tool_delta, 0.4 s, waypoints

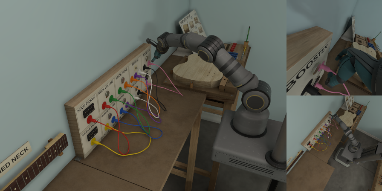R 52 610 1345, -46 88 13, 42 9 90, 27, tips 11 11 91, 13 66 91, 5 36 59. Base. Camera 797, -1 53 84, 100 2 0

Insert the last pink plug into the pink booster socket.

R445519452509497470501t501499499i500501500m500501503 B500500500
